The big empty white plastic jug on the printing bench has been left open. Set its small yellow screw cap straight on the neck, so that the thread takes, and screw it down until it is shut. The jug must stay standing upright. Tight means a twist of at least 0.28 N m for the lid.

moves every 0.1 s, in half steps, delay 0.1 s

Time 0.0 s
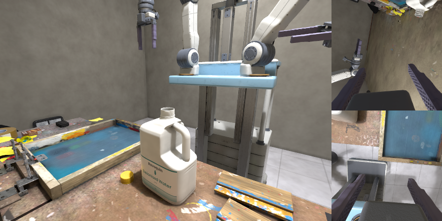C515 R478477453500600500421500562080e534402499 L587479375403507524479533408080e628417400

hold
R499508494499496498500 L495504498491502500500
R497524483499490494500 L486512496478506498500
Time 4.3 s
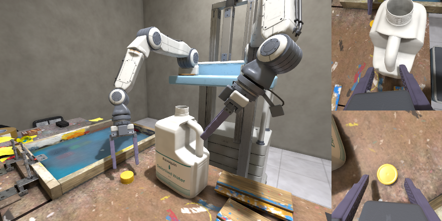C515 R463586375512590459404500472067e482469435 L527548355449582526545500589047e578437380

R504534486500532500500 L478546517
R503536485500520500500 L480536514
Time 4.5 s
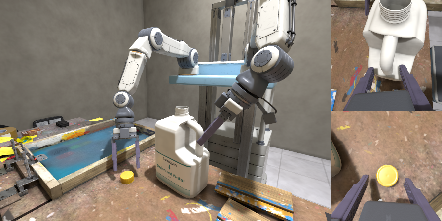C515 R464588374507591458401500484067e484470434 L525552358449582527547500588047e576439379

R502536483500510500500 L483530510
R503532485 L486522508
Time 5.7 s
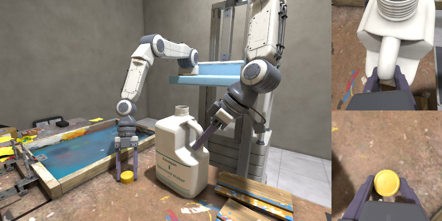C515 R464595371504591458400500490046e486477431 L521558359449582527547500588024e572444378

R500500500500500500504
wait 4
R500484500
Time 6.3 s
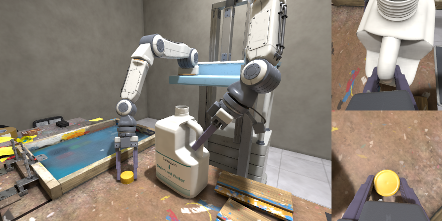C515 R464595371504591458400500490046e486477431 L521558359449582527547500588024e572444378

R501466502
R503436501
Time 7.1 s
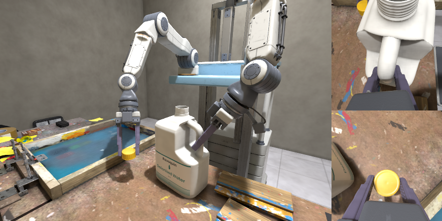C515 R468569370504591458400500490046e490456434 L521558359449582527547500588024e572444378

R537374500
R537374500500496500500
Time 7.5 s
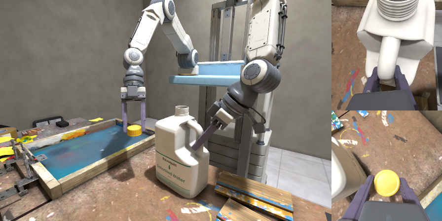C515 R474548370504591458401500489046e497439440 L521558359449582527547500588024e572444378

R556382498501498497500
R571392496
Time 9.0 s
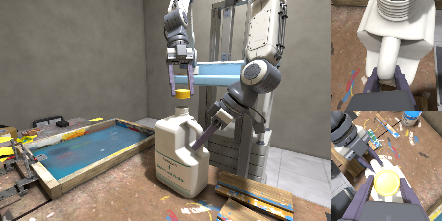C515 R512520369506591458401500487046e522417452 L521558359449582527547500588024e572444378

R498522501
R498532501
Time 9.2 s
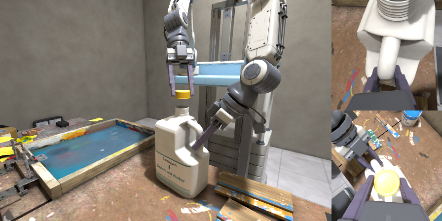C515 R512521369506591458401500487046e522418452 L521558359449582527547500588024e572444378

R498534501
R500532500
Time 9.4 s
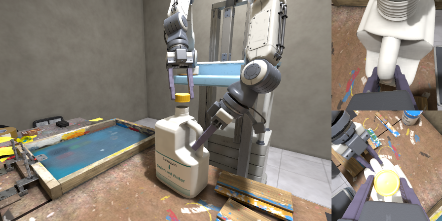C515 R512524369506591458401500487046e522418451 L521558359449582527547500588024e572444378

R501528502
R500526500
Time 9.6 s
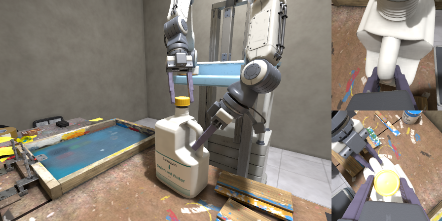C515 R512527369506591458401500487046e521420449 L521558359449582527547500588024e572444378

R500524500
R500524500
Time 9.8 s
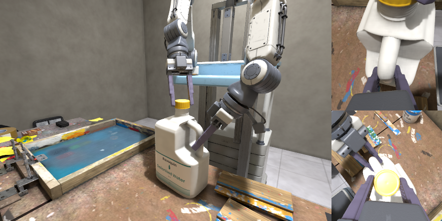C515 R512529369506591458401500487046e521421448 L521558359449582527547500588024e572444378

R500522500
R500516500
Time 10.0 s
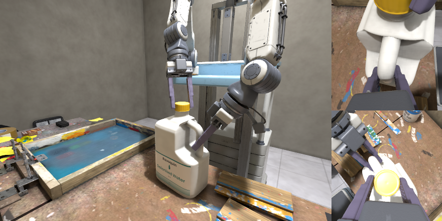C515 R512531369506591458401500487046e521421447 L521558359449582527547500588024e572444378

hold
hold
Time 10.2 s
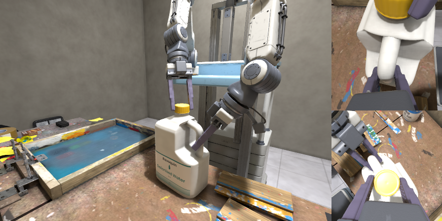C515 R512532369506591458401500487046e521422446 L521558359449582527547500588024e572444378

hold
R500504500500500500520
hold
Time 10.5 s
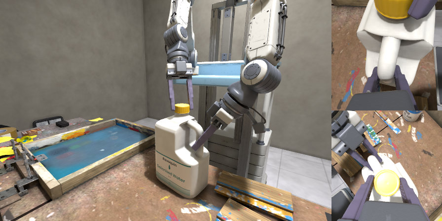C515 R512532369506591458401500487046e521422446 L521558359449582527547500588024e572444378

hold
hold
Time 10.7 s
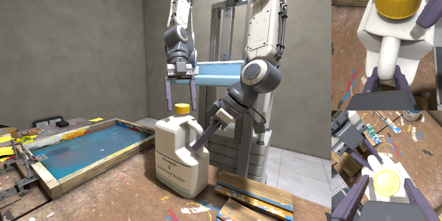C515 R512532369506591458401500487066e521422446 L521558359449582527547500588024e572444378

R500498500501498502500
R501500502506486506500
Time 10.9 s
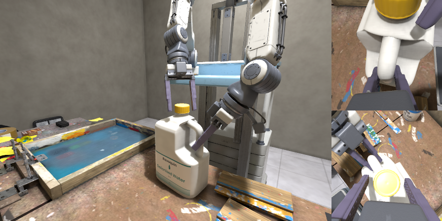C515 R512532369506591458401500487066e521422446 L521558359449582527547500588024e572444378

R501500502512470514500
R501502502523440524500
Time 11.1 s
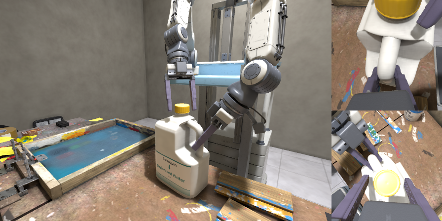C515 R512532369506591460402498483066e521422446 L521558359449582527547500588024e572444378

R502502503533412534500
R500502504540390535500
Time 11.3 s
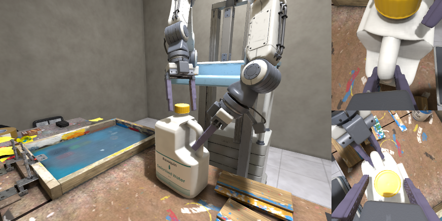C515 R513533369506594467406493465066e521423445 L521558359449582527547500588024e572444378

R496502505543382531500
R496500505539378524500
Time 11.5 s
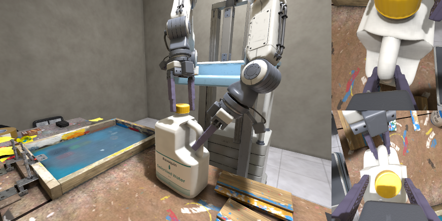C515 R513533369504598480424490436066e522426441 L521558359449582527547500588024e572444378

R498500504533378518500
R499498503520376512500
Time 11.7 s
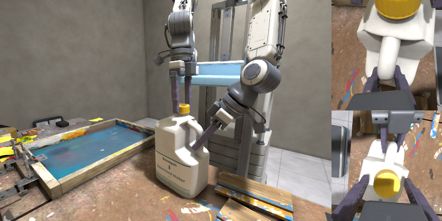C515 R512533370502600493451494413066e522430437 L521558359449582527547500588024e572444378

R499500503510376506500
R501500502503376501500
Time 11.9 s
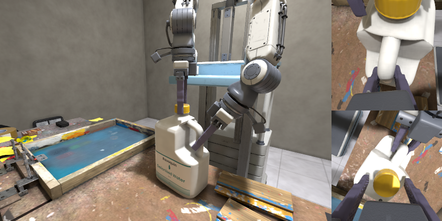C515 R512533370500600500493500400066e523434434 L521558359449582527547500588024e572444378

R501500502500378500500
R500500500500396500500
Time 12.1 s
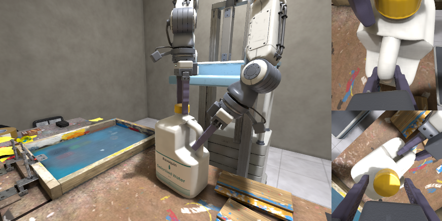C515 R512533370500600500528500404066e523434434 L521558359449582527547500588024e572444378

R500500500500418500500
R500500500500448500500
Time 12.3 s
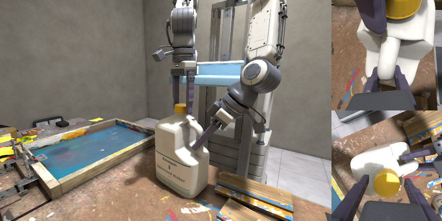C515 R512533370500600500548500412066e523434434 L521558359449582527547500588024e572444378

R500500500500474500475
R500500500
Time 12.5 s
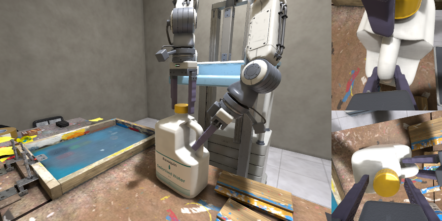C515 R512533370500600500561500420066e523434434 L521558359449582527547500588024e572444378

hold
L500500500500500500497
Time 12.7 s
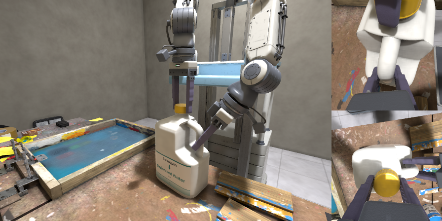C515 R512533370500600500562500422046e523434434 L521558359449582527547500588024e572444378

hold
R500500500500500500493
R500500500500500500504
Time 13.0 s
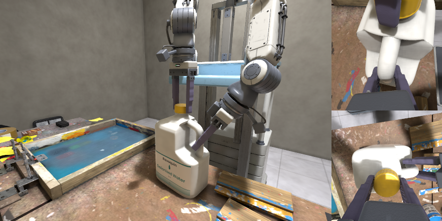C515 R512533370500600500562500422046e523434434 L521558359449582527547500588024e572444378

hold
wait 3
R500500500500522500500
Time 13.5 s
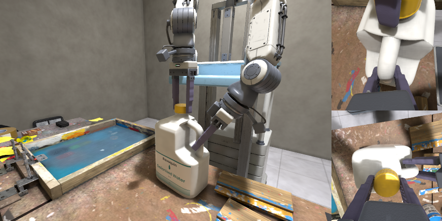C515 R512533370500600500562500422046e523434434 L521558359449582527547500588024e572444378

R500500500500548500500
R502500499500584500500
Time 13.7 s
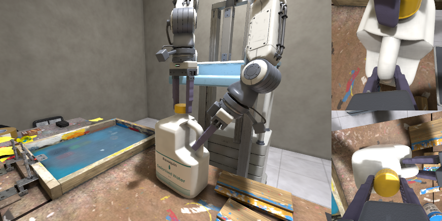C515 R512533370500600500557500418046e523434434 L521558359449582527547500588024e572444378

R502502499500610500500
R502502499500626500500
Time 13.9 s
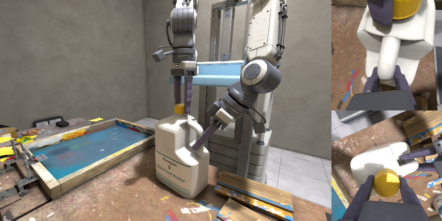C515 R512533370500600500536500407046e523434434 L521558359449582527547500588024e572444378

R500502500500634500500
R499502498500636500500
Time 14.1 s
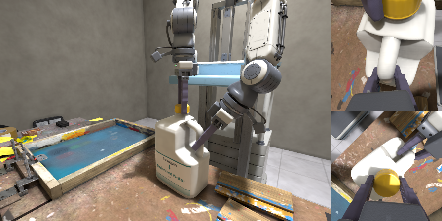C515 R512533370500600500500500400046e523434434 L522558359449582527547500588024e572444377

R499502498500636500500
R499502498500636500500
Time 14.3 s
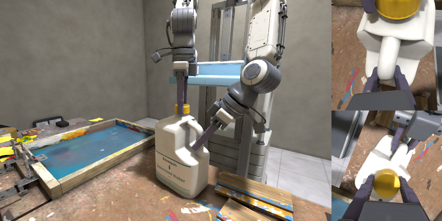C515 R512533370500600500462500408046e523434434 L521558359449582527547500588024e572444378

R499502498500636500500
R500502500500638500500
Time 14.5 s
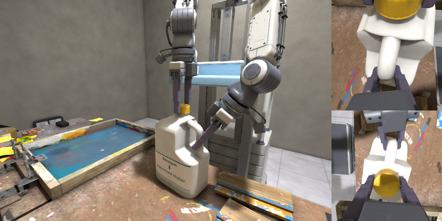C515 R512533370500600500429500429046e523435434 L521558359449582527547500588024e572444378

R500502500500638500500
R500502500500638500500
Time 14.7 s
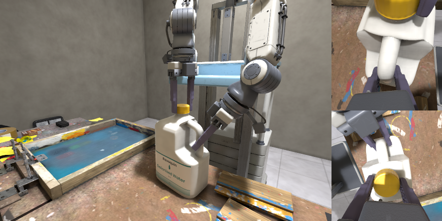C515 R512533370500600500408500462046e523435434 L521558359449582527547500588024e572444378

R500502500500636500500
R500502500500636500500
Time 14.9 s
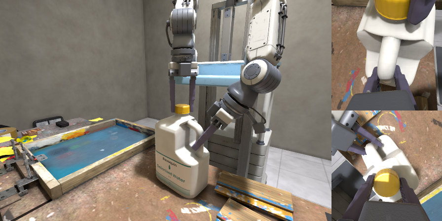C515 R512533370500600500400500500046e523435434 L521558359449582527547500588024e572444378

R500502500502636499500
R500502500502636499500
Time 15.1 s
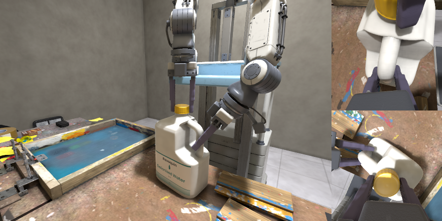C515 R512533370500600500408500538046e523434434 L522558359449582527547500588024e572444378

R498502501500638500500
R498502501500638500500
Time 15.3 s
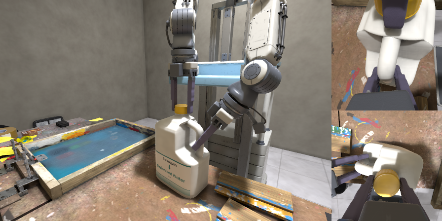C515 R512533370500600500429500570046e523435434 L521558359449582527547500588024e572444377

R501502502500638500500
R500502500502636499500
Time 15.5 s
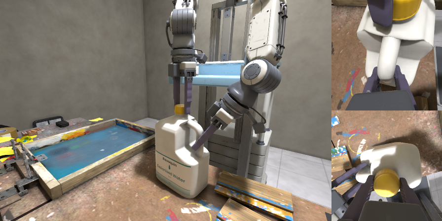C515 R512533370500600500462500592046e523435434 L521558359449582527547500588024e572444378

R501502502502634499500
R501502502500630500500
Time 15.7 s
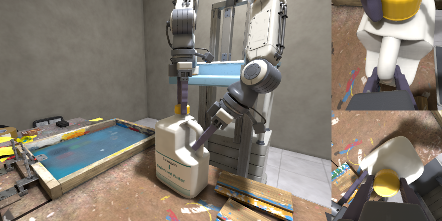C515 R512533370500600500500500600046e523435434 L521558359449582527547500588024e572444378

R501502502500622500500
R500500500500606500500
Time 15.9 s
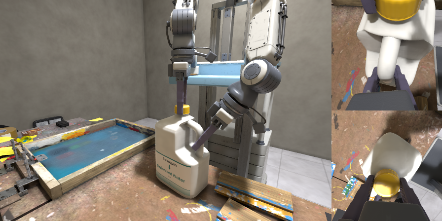C515 R512533370500600500536500593046e523435434 L522558359449582527547500588024e572444378

R500500500502590499500
R500500500500574500500
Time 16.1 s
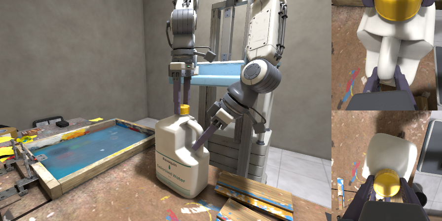C515 R512533370500600500562500579046e523434434 L521558359449582527547500588024e572444378

R500500500500562500500
R500500500500552500500
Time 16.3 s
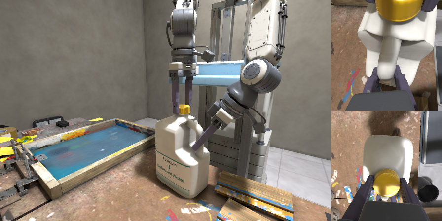C515 R512534370500600500576500565046e523435434 L521558359450582527547500588024e572444377

R497500499500542500500
R497500499500528500500
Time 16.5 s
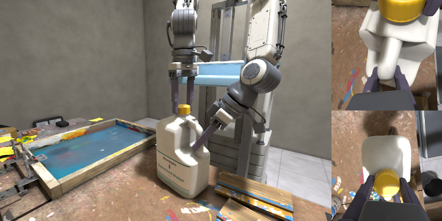C515 R513533371500600500584500555046e523434434 L521558359450582527547500588024e572444378

R494502497
hold
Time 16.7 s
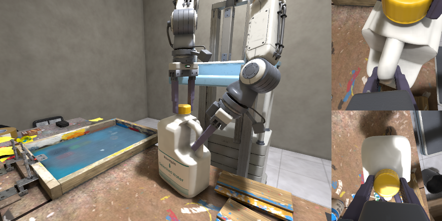C515 R513533371501600501587499550047e523434434 L521558359450582527547500588024e572444378

hold
hold
R491502496498508501527 L506500506501500502523
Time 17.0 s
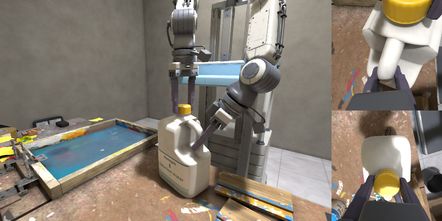C515 R513533371501600501587499549046e523434434 L521558359450582527547500588024e572444378

hold
hold
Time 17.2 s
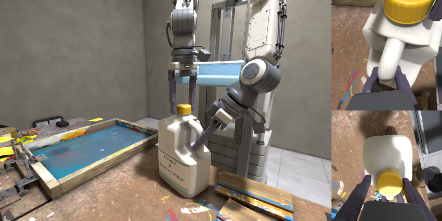C515 R512534370501600500588499548072e523435434 L521558359450582527547499588042e572444378

hold
R500490500 L502494499
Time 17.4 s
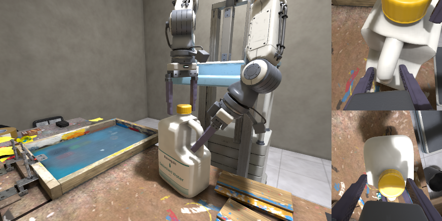C515 R512534370501600500589499546073e522435434 L522558359449582527547499588047e572444377

R501478502 L509486495
R501458506497500502500 L517472490498500501503
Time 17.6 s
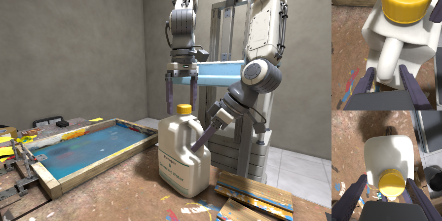C515 R512533370500600500589500546073e522435434 L522558359449582527547500588047e573444377

R500440512490500503500 L526456485
R497434523481500504500 L536442482500500500509
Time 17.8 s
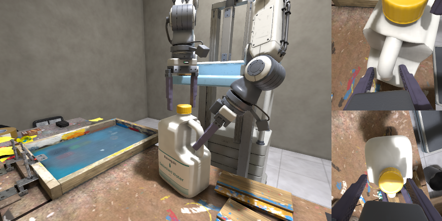C515 R512530371500600499589501546073e523433435 L523555358449582527547500588047e574443378

R493436532471500505500 L543426478
R489446541464500506500 L546418476
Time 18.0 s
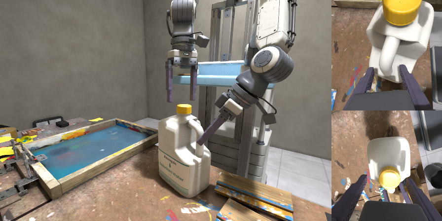C515 R512524373499600493589504546073e523428439 L526550357449582527547500589052e576439379

R489452545460500506500 L546412476
R488456548462500506500 L543414478
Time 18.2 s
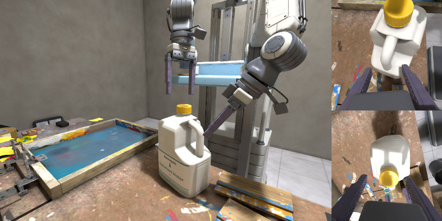C515 R511519376497598483589511545073e524421447 L530543355449582527546500589056e580435380

R486458549466500505500 L536422482
R488462548473500506500 L529436486
